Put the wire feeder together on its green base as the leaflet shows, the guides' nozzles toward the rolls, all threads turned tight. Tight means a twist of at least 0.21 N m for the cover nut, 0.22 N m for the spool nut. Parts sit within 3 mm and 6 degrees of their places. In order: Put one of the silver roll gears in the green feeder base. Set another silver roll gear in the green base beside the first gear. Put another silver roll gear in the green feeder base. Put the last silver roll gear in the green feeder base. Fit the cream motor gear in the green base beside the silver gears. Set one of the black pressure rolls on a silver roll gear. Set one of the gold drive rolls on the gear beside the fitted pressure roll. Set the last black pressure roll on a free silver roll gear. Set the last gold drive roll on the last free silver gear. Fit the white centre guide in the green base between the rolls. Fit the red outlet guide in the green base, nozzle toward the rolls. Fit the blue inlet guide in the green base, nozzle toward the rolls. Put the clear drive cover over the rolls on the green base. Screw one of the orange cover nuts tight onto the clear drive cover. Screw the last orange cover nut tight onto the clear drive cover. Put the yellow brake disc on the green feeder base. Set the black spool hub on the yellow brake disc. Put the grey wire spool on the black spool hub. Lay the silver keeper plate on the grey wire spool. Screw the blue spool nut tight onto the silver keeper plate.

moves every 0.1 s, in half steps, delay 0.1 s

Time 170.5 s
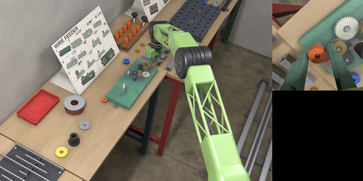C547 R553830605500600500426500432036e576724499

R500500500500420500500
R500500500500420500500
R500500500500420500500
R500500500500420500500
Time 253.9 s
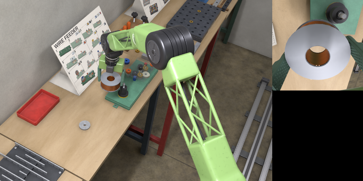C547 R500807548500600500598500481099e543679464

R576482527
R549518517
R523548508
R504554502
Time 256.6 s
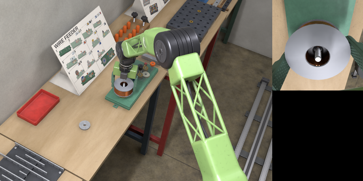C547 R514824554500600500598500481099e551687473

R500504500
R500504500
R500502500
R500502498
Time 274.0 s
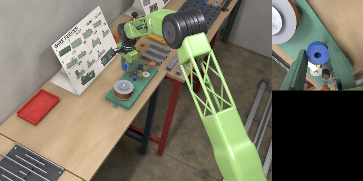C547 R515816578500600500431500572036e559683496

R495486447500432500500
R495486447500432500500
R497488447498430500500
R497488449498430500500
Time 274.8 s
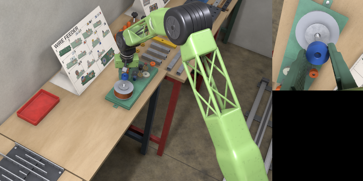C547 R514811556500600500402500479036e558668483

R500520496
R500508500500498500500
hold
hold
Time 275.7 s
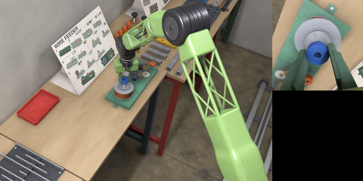C547 R514815554500600500405500470036e557670484

R500508500
R500508502
R500508500
R500508500
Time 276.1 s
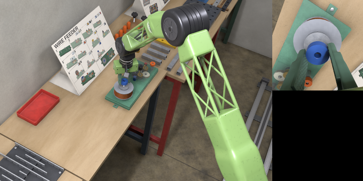C547 R514817554500600500405500470036e556671485

R500508500
R500508500
R500506500
R500506500
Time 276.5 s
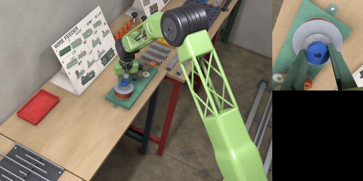C547 R514819554500600500405500470036e556672485

R500506500
hold
hold
R500506500500524500500
R500506500500550500500
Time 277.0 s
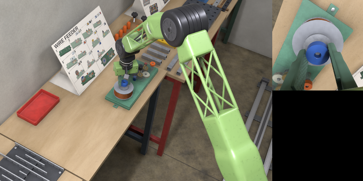C547 R514819554500600500405500470036e556672486

R500506500500566500500
R500506500500576500500
R500506500500580500500
R500506500500580500500
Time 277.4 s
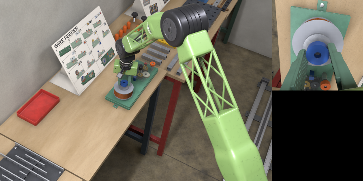C547 R514819554500600500401500516036e556672486

R500506500500582500500
R500506500500582500500
R500506500500582500500
R500506500500582500500
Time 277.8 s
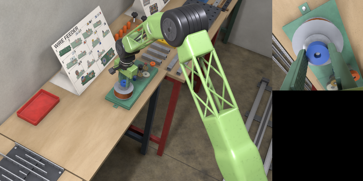C547 R514819554500600500428500570036e556672486

R500506500500582500500
R500506500500582500500
R500506500500580500500
R500506500500580500500
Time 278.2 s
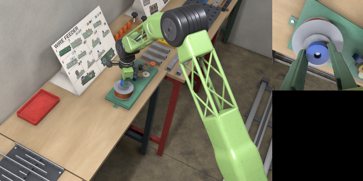C547 R514819554500600500482500598036e556672486

R500506500500582500500
R500506500500582500500
R500506500500582500500
R500506500500582500500
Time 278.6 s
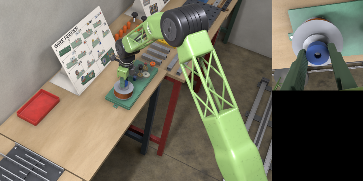C547 R514819554500600500542500591036e556672486

R500506500500582500500
R500506500500582500500
R500506498500582500500
R500506498500582500500
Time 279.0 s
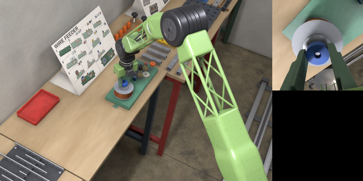C547 R514819554500600500587500550036e556672486

R500506498500582500500
R500506498500580500500
R500506498500580500500
R500506498500582500500
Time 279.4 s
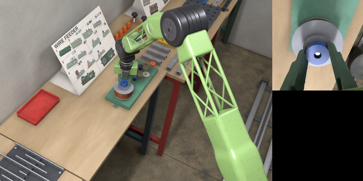C547 R514819554500600500600500491036e556672486

R500506498500582500500
R500506498500582500500
R500506498500582500500
R500506498500582500500
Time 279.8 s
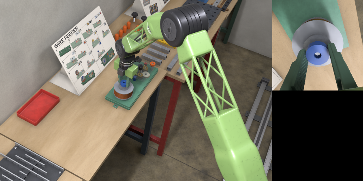C547 R514819554500600500576500435036e556672486

R498506498500582500500
R498506498500582500500
R498506500500580500500
R500506500500580500500
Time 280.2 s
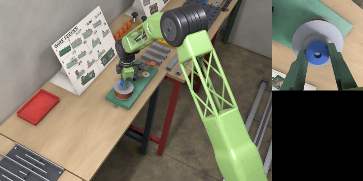C547 R514819554500600500524500403036e555673486

R498506500500582500500
R498506500500582500500
R498506500500580500500
R498506500500572500500
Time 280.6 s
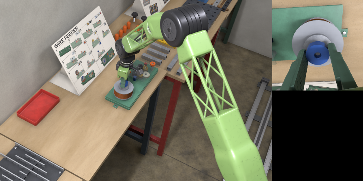C547 R514819554500600500464500407036e555673486

R498506500500560500510
R498506500500536500508
R500504500500510500500
R500500500500480500500
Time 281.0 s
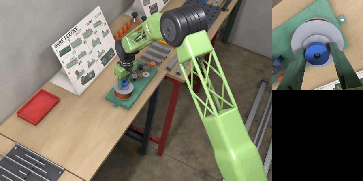C547 R514820554500600500429500430045e555673486

R500500500500456500500
R500502500500436500500
R500500500500424500500
R500500500500420500500
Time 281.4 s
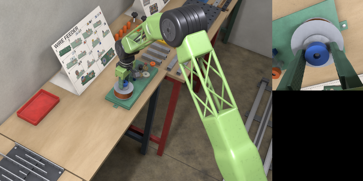C547 R514820554500600500453500412045e555673486

R500500500500420500500
R500500500500420500500
R500500500500420500500
R500500500500420500500
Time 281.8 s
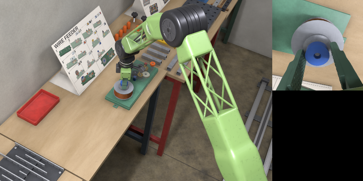C547 R514820554500600500512500401045e555673486

R502500500500420500500
R500500500500420500500
R500500500500420500500
R500500500500420500500
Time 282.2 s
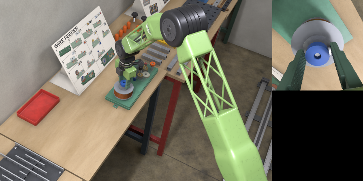C547 R514820554500600500567500426045e555673486

R500500500498420500500
R500500500498420500500
R500500500500420500500
R500500500500420500500
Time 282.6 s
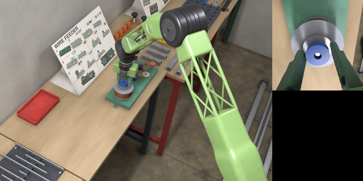C547 R514820554500600500598500478045e555673486

R500500500500420500500
R500500500500420500500
R500500500500420500500
R500500500500420500500
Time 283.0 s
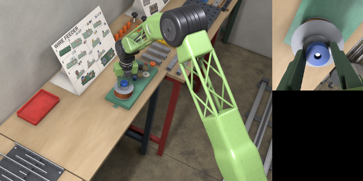C547 R514820554500600500592500538045e555673486

R500500500500420500500
R500500500500420500500
R500502500500418500500
R500500500500418500500
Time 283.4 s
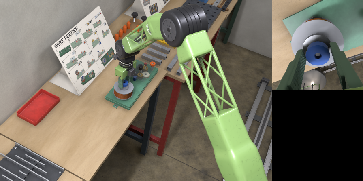C547 R514820554500600500554500584045e555673486

R500500500500420500500
R500500500500420500500
R500500500500420500500
R500500500500420500500
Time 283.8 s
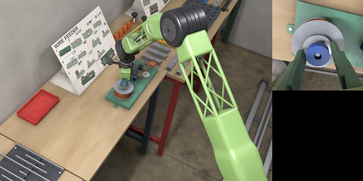C547 R514820554500600500494500600045e555673486

R500500500500420500500
R500500500500424500500
R500500500500434500500
R500500500500452500481
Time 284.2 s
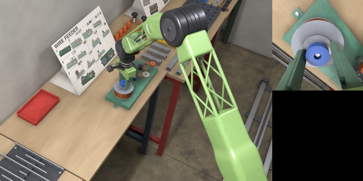C547 R514820554500600500439500579045e555673486

R500500500500476500500
hold
hold
hold
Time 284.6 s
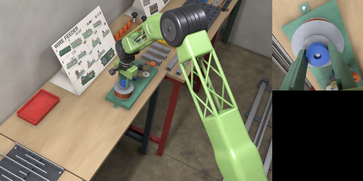C547 R514820554500600500423500563037e555673486

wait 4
R500498500
hold
hold
R500498500500524500500
R500498500500550500500
R500498500500566500500
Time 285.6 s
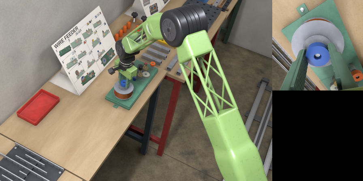C547 R514820554500600500431500573036e555673486

R500498500500574500500
R500498500500580500500
R500498500500580500500
R500498500500580500500
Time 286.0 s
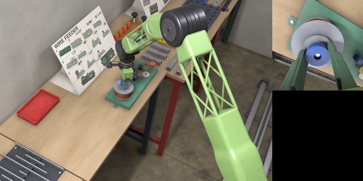C547 R514820554500600500482500598036e555673486

R500498498500580500500
R500498498500580500500
R500498498500582500500
R500498498500582500500
